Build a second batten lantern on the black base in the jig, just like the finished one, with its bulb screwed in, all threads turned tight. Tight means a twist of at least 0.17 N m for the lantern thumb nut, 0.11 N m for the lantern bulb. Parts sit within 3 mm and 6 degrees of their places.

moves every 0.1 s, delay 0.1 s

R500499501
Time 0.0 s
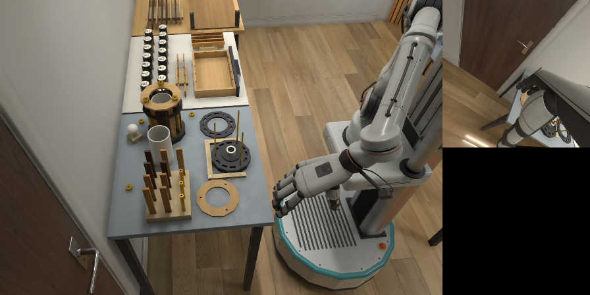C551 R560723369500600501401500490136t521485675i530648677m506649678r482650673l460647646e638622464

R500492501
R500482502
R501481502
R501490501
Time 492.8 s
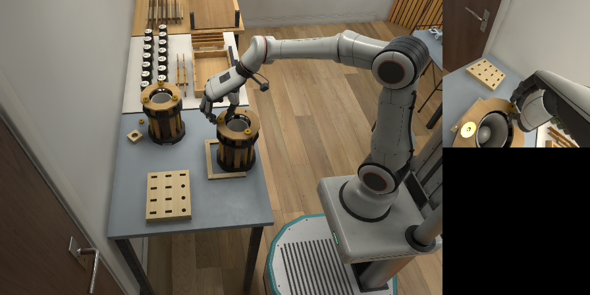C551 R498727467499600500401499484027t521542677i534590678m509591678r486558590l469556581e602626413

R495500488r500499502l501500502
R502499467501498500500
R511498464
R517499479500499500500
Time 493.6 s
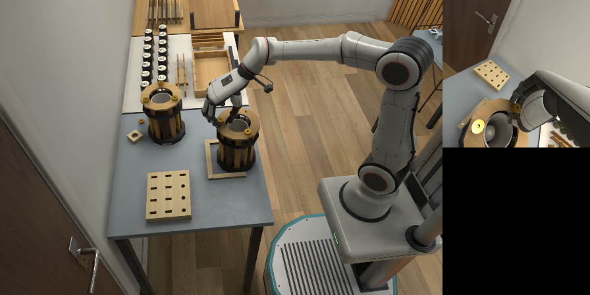C551 R500727466500600501402501478029t521542677i534591678m509594679r486557594l470556584e603626413

R488500490500498500500i499496499
R500499465501498500500m500500499
R512498464501498501500
R519499479m500501500
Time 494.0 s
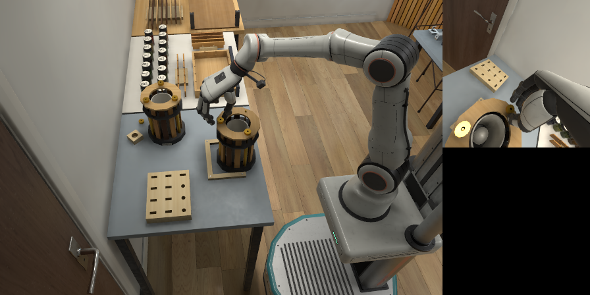C551 R496727465502600501403502476030t518539677i534590678m509590678r486557594l470556584e601627414

R514499509500499500500
R501499536499498500500
R488500539
R483502518500499499500m499495499
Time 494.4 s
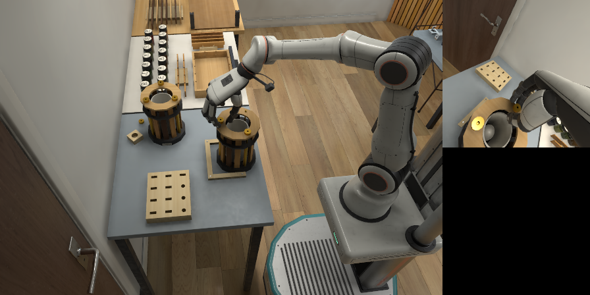C551 R500727466500600501404500473029t521542677i534591678m509594679r486557594l470556584e602626414

R489500490501498499500m500499500
R502499465501498500500
R513498464500499501500
R520499481500499501500
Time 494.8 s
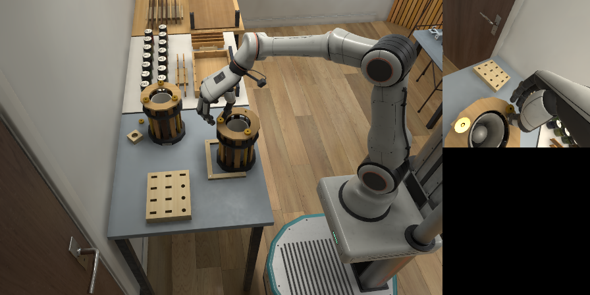C551 R496727464502600501404502471030t518539677i534590678m509590678r486557594l470556584e600627415

R514499510500498500500
R499499536499498500500
R486500538
R482501518499499499500m499495498
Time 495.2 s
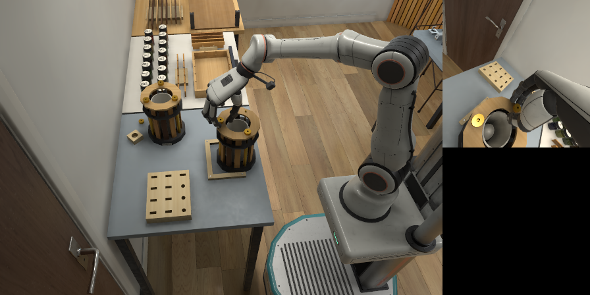C551 R500727465500600501405500468029t521542677i534591678m510595679r486557594l470556584e601627415

R490500489501498500500m500499500
R503499466501498501500
R515498465
R521499482500499500500
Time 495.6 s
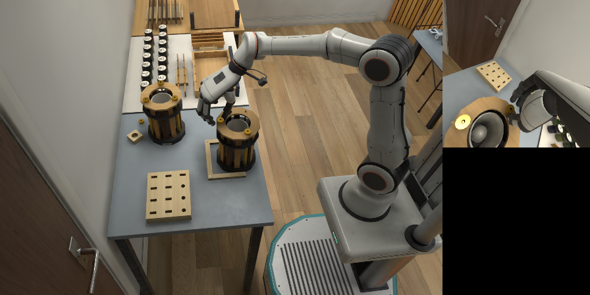C551 R496727464501600501406501466030t518539677i534590678m509591678r486557594l470556584e599627416

R513499510500498500500
R497500536499498500500
R485500538500498499500
R481501517m499495498
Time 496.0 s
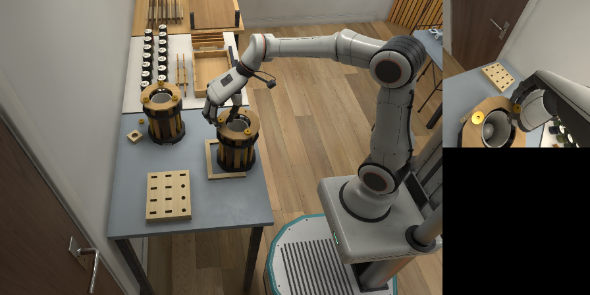C551 R500727465500600501407500463029t521542677i534590678m510594680r486557594l470556584e600627416

R490500489500499500500m500499499
R505499466500498501500
R517498467501498501500m500501500
R522499484
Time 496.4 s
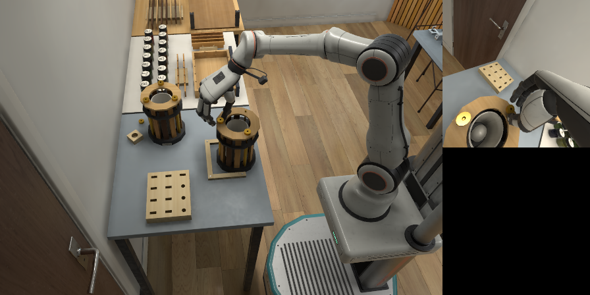C551 R496727464501600500408501461030t518539677i534590678m509590678r486557594l470556584e598628417

R513499511500499500500
R495500536499498500500
R482501537499498499500
R480501516499498499500m499495499
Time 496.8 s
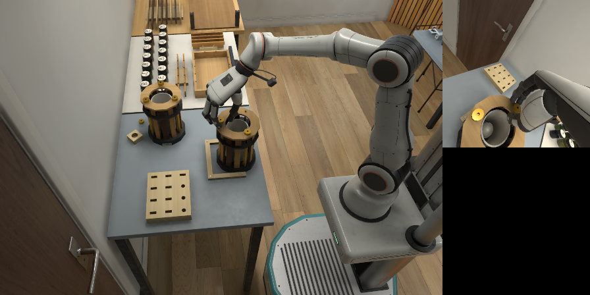C551 R501727463500600501409500459030t521542677i534590678m510596679r486557594l470556584e599628417

R490500488m500499500
R507499466501499500500
R514498466
R509499480
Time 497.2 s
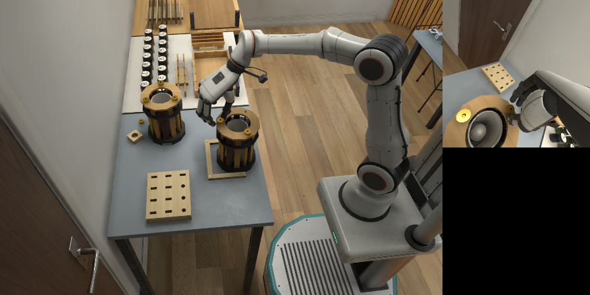C551 R495728466501600500410501456028t520541677i534590678m509590678r486557594l470556584e597628418

hold
hold
hold
R501499500
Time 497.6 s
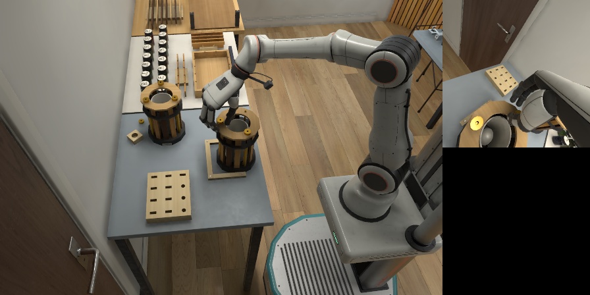C551 R498727459501600501410501456027t521542677i534590678m509591678r486557594l470556584e600627415

R502499500500499500500
R510499502
R515499508500499500500
R503499525500498501500
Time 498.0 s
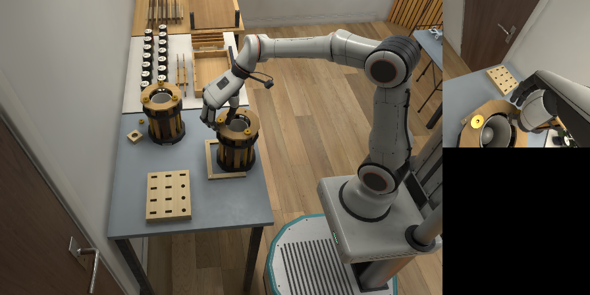C551 R499727460501600501411501455027t521542677i534590678m509591678r486557594l470556584e600627415

R486499538500498500500
R479501526500498499500m499494498
R483501502
R500499475501499500500i499498500m500499500
